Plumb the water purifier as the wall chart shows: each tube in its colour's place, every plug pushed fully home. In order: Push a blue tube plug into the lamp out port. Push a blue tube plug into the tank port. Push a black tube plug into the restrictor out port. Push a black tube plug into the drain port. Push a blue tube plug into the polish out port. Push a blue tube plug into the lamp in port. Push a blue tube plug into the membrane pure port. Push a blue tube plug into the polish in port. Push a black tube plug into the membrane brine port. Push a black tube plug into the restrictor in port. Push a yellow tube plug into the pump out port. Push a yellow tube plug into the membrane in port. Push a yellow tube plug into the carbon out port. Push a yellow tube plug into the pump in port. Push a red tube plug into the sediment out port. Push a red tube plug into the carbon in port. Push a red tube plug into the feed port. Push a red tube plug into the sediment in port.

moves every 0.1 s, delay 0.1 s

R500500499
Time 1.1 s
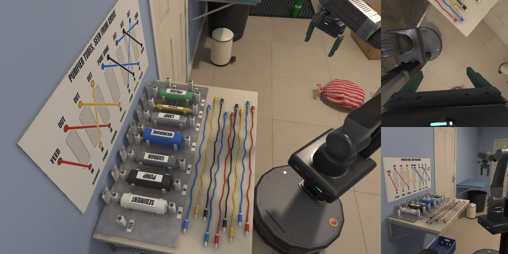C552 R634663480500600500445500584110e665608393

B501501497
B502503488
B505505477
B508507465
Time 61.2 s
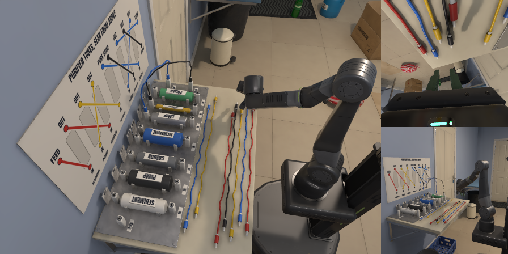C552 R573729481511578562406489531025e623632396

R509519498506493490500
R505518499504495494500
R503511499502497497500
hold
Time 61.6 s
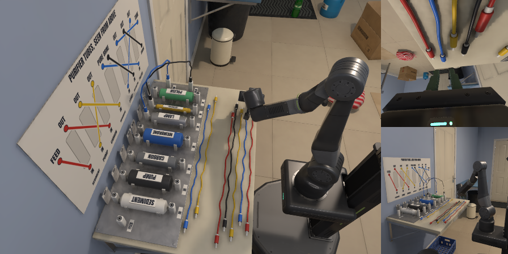C552 R576737480515571569402500521025e619633399

hold
R500500500
hold
hold
hold
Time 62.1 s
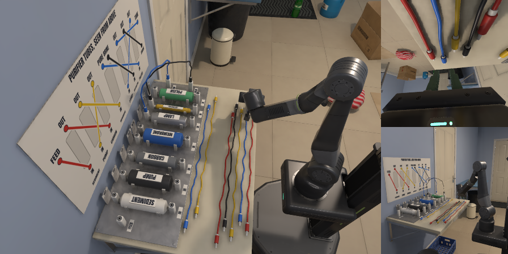C552 R576737480515571569402500521025e619633399

hold
hold
R500500500
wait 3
R500508500500499500500
R500515500
R501516500500499500500
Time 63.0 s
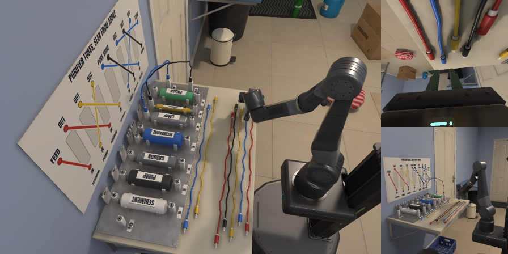C552 R576739481514571569402500520025e618633400

R501513500499499500500
R501510500
R500508499
R500504499
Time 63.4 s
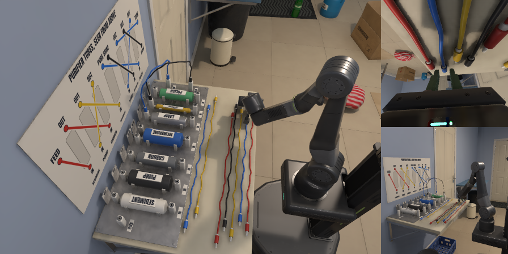C552 R576745481513571569402500519025e614635403

hold
hold
R501500499500500500475
hold
R500499500
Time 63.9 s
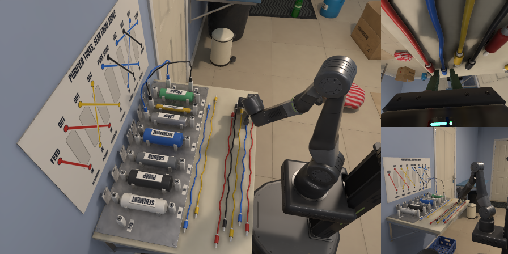C552 R576746481513571569402500519025e613635404

R500499500
hold
hold
R500492499
R499479499499501502500
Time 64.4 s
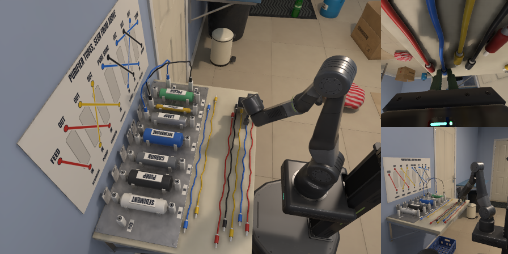C552 R576746481513572569402500519013e613635404

R498469499497504505500
R496465498494508509500
R491465497492510511500
R485467497492511512500
